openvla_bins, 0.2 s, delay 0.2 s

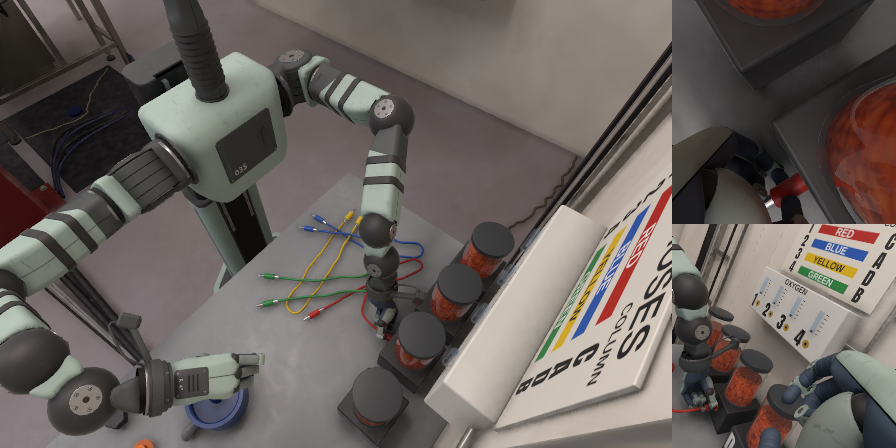R -132 198 563, 35 13 93, 93 -13 -33, 14, tips 14 21 90, 15 58 91, 6 37 62, -9 34 56. L 103 251 824, -18 98 1, -37 -6 -93, 2, tips 13 -28 89, 15 -48 91, 6 -38 53, -8 -36 47. Base. Camera 861, -3 -55 -83

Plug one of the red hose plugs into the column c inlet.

128 129 128 128 128 128 43 128 128 128 128 128 128 128 128 128 128 128 128 126 127 129 128 128 128 10 127 132 129 127 124 130 128 128 128 128 128 128 128 128 128
